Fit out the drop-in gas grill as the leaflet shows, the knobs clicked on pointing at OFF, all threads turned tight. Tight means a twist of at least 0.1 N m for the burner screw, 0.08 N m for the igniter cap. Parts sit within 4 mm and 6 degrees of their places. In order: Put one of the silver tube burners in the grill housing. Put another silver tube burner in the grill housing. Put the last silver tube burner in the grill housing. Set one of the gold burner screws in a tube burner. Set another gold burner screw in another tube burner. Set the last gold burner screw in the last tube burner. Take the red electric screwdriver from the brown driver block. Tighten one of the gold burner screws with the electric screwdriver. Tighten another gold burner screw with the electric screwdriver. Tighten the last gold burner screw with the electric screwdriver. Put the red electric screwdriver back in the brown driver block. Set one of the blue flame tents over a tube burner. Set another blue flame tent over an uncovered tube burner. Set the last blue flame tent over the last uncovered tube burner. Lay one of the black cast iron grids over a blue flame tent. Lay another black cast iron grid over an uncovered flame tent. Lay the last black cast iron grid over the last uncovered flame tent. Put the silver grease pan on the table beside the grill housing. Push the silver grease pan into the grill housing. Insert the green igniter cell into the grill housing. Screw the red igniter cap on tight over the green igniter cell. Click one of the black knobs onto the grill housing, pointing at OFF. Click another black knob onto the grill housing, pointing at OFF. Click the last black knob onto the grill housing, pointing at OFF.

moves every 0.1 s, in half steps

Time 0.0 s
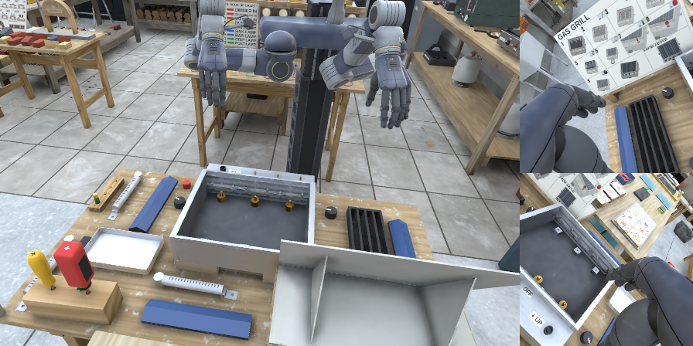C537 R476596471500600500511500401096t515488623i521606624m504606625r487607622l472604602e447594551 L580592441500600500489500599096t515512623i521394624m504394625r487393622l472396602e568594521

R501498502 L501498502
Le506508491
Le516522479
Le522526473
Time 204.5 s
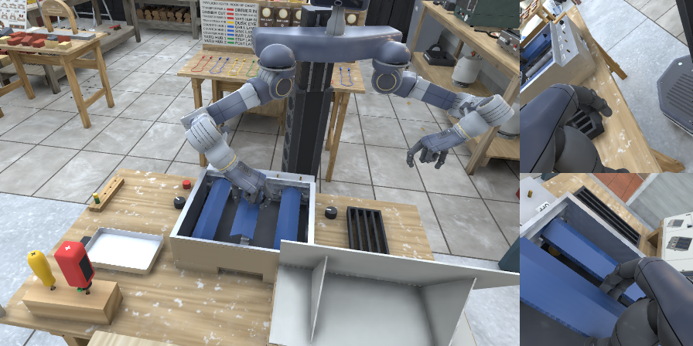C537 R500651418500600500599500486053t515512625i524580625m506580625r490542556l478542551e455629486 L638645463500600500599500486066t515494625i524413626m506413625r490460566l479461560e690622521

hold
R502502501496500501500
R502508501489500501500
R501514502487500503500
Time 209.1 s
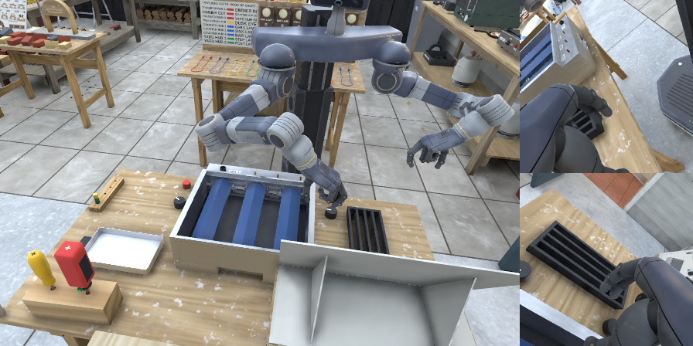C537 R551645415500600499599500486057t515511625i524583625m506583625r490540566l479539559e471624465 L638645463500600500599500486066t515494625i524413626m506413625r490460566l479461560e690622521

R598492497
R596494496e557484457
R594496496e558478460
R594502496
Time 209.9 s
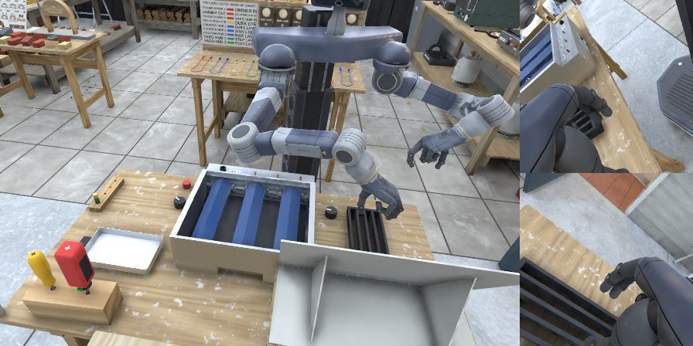C537 R586653413500600500599500486057t515511625i524583625m506583625r490540566l479539559e496623450 L639646463500600500599500486066t515494625i524413626m506413625r490460566l479461560e690622521

R508578500
R499574502
R497546503
hold
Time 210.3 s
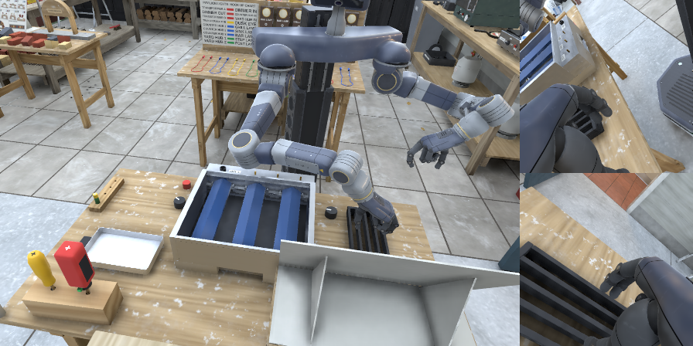C537 R588668413500600500599500486057t515511625i524583625m506583625r490540566l479539559e496630453 L638646463500600500599500486066t515494625i524413626m506413625r490460566l479461560e690622521

hold
hold
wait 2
R496498501
hold
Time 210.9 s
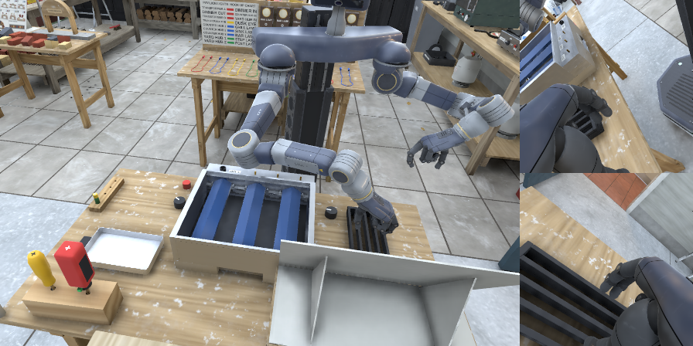C537 R587667413500600500599500486057t515511625i524583625m506583625r490540566l479539559e496630453 L639646463500600500599500486066t515494625i524413626m506413625r490460566l479461560e690622521

hold
hold
R504528499
R507554498
R504550499
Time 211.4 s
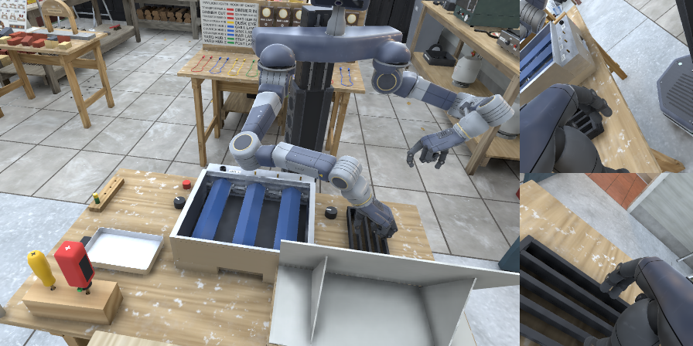C537 R588674412500600500599500486057t515511625i524583625m506583625r490540566l479539559e497634454 L639646463500600500599500486066t515494625i524413626m506413625r490460566l479461560e690622521

R500530500
R498522501e501506502
R499520504e502502501
R499512502e502502501
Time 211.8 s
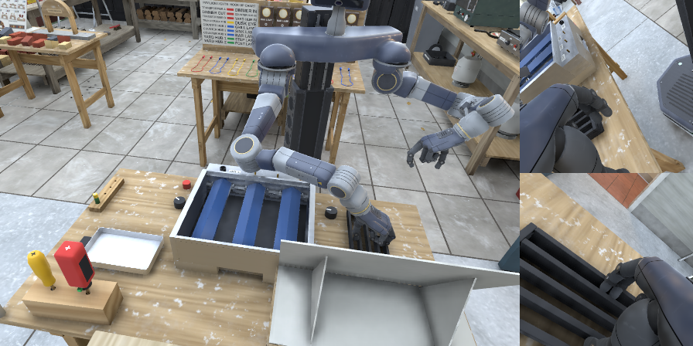C537 R589679412501600500599499486057t515511625i524583625m506582625r490540566l479539559e497635455 L638645463500600500599500486066t515494625i524413626m506413625r490460566l479461560e690622521

Re504502499
R498506501
hold
Rt500504500i500496500
Rt500505500i500495500
Rt499500500i500499500
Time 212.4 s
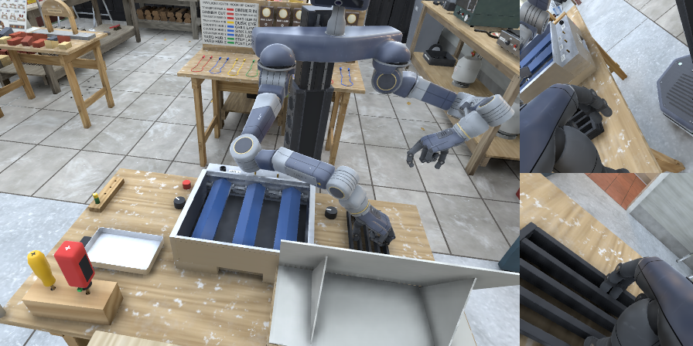C537 R589679412501600499599499486056t515511625i524582625m507582625r490540566l479539559e497636455 L638646463500600500599500486066t515494625i524413626m506413625r490460566l479461560e690622521

Rt500513499i499494500m500494500r500500498l500500499
Rt502528495i499487499m499487498r500500497l500500498
Rt503540489i498480497m499481496l500500497
Rr500500497
Rt503540488i498480496m500480495r500500497l501500498
Rr500500497l501501498
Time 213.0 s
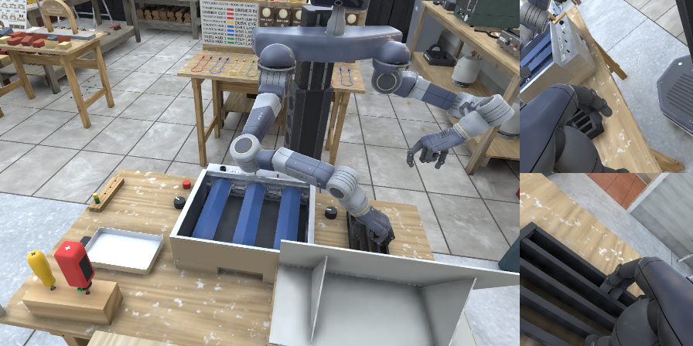C537 R588679412501600499599499486052t515514625i523581625m506581625r490540562l479539556e497636455 L638645463500600500599500486066t515494625i524413626m506413625r490460566l479461560e690622521

Rr500500497l501501498
hold
R499496502m499480495r500501497l500500498
R499460502
R498418501l500500498
